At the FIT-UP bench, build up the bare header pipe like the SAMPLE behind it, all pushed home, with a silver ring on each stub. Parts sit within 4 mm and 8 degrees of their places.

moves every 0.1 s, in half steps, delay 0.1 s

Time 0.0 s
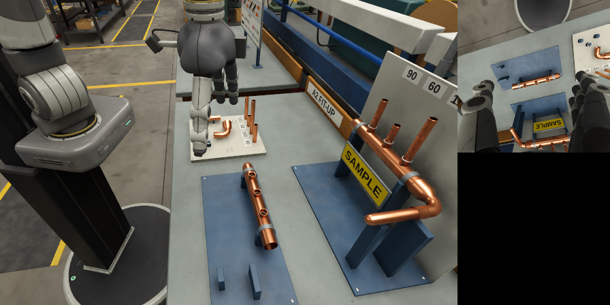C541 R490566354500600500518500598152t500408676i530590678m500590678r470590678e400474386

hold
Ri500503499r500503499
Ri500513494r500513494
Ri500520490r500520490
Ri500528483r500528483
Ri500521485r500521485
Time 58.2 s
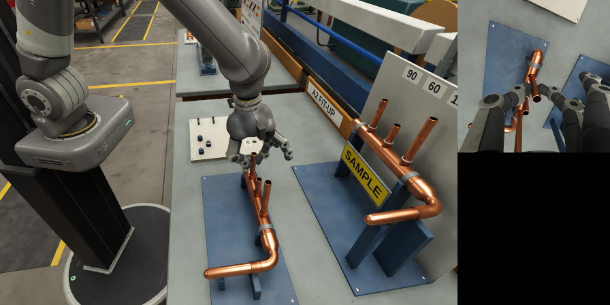C541 R515612369511599504591488539008t500485674i530595676m500516677r470594676e431483384

R500502500
R500502500
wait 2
Rt500517492i500501499m500470485r500502500
Rt500500503i500509495m500487497r500510496
Rt500464511i500519489m500525508r500520489
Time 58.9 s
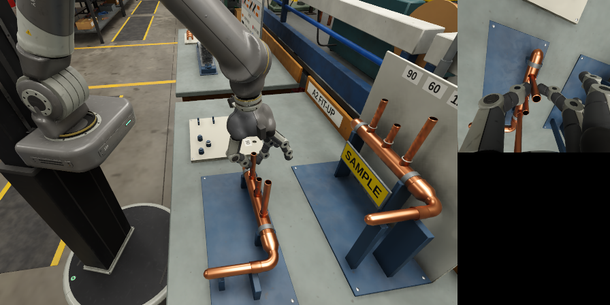C541 R515612369511599504592489539009t500484674i530595676m500516677r470595676e431483384

Rt500435505i500521487m500561505r500523485
Rt500438500i500516489m500569500r500519486
Ri500512491m500548494r500512490
Rt500476493i500508494m500524493
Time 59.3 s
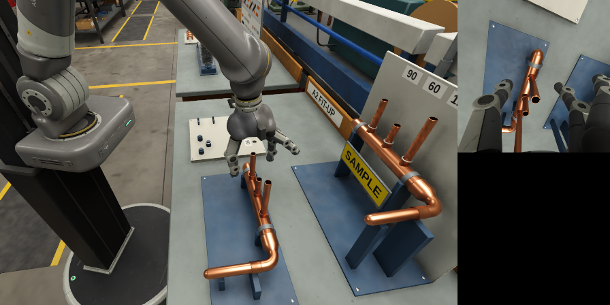C541 R515612369511599504592489539109t500433684i530616664m500566685r470618662e431483384

Rt500485495i500506496
Rt500489495
R498494502t500503497m500493499
R498484509t500510499m500488500
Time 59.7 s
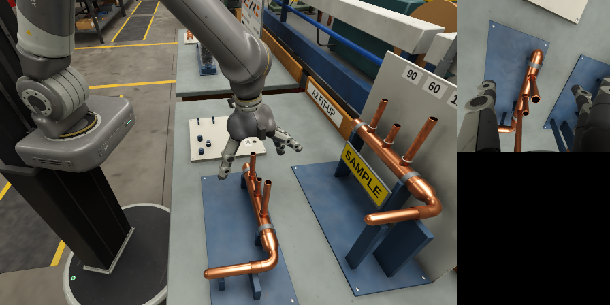C541 R515612369511599504592489539152t500409677i530625657m500589678r470624657e431483384

R492486522t500510499m500488500
R487500539t500509499m500488500
R483520560500502502500t500508499m500488500
R478532578499504504500t500507500m500488500
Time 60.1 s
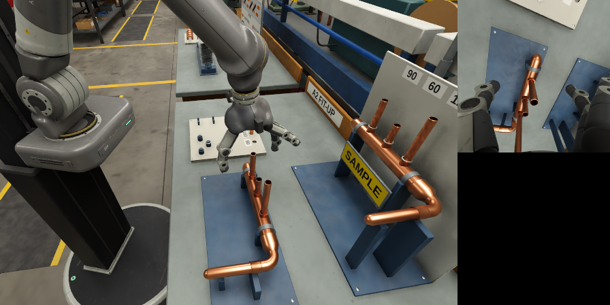C541 R513610374511599504591489539131t500420676i530624658m500575678r470624657e428482385

R476538588497504507500t500507500m500488500
R475542590497504507500t500507500m500488500
R473544591499504506500t500508500m500488500
R473542591499506506500t500508500m500488500e521512543
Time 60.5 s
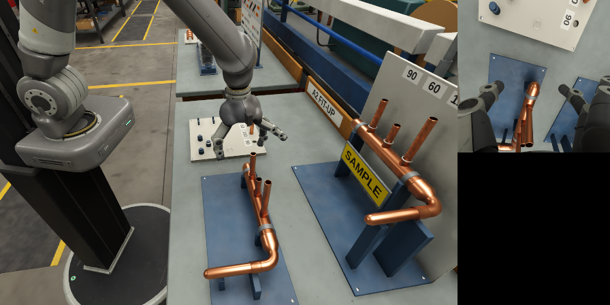C541 R508618392507600502593493536107t500429676i530624658m500560678r470624657e431483392

R474542589499506506500t500509500m500488496
R474544589499504506500t500510500m500488491
R478544578499504506500t500510500m500487484
R482540563t500510499m500488486
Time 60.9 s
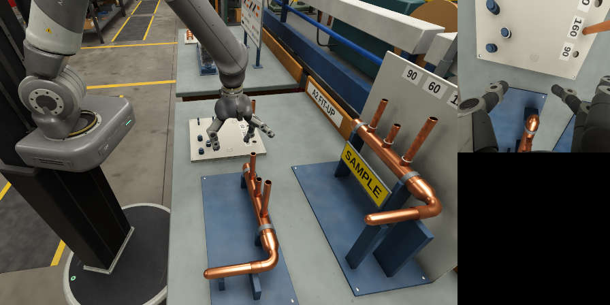C541 R502628412502600501595498532082t500438676i530624658m500543674r470624657e436486401

R488540541t500510500m500497493
R495544515500500500500t500510496m500497497
R498536502t500512490m500498499
R500516500t500511486
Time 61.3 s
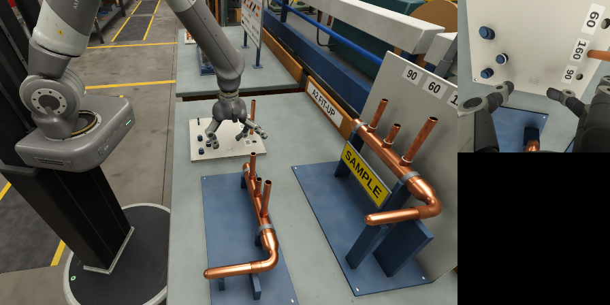C541 R500637422500600500595500531061t500450675i530624658m500534661r470624657e441490407

R500502500t500512485
Rt500508495i500501499m500495498r500499501
Rt500506501i500498502m500486494r500497503
Rt500497502i500501499m500501500r500501500
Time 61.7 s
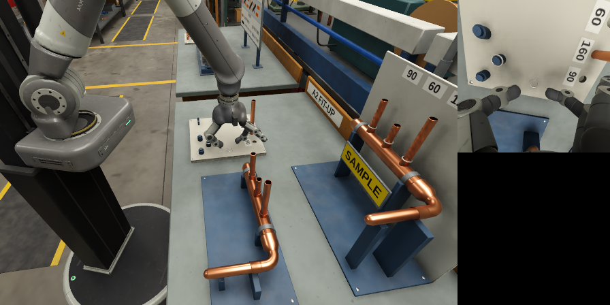C541 R500639422500600500595500531042t500465660i530623658m500531660r470624657e443491407

R500502498t500499497i500502498m500500502
R502514500t500500496m500498503
R504526501t500502497m500496501
R504528501t500502499m500495500
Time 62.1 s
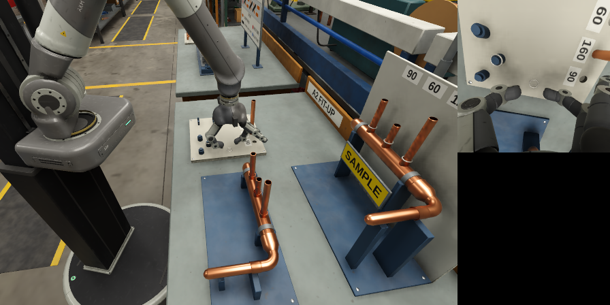C541 R500641421500600500595500531038t500465659i530622659m500526660r470625657e444492407

R502522502t500503500m500495500
R500516500t500507500m500495500
R500510500m500495500
Rt500506499m500495500
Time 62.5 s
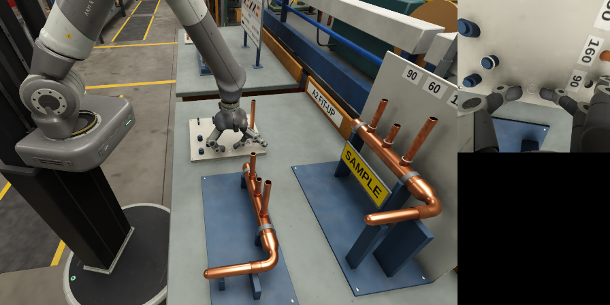C541 R501646422500600500595500531028t500468658i530622659m500520660r470625657e447495409

Rt500505500m500495500
Rt500504500m500495500
Rt500505500m500495500
Rt500505500m500495500
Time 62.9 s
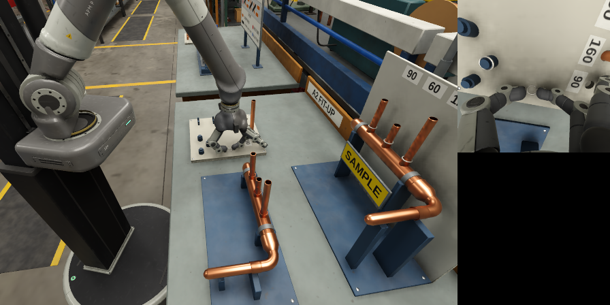C541 R500646422500600500595500531016t500475658i530622659m500514660r470625657e448495409

Rt500502499m500497498
Rt500503498i500498502m500495497r500495505
Ri500494505r500493506
Rt500504498i500493506m500493497r500491507
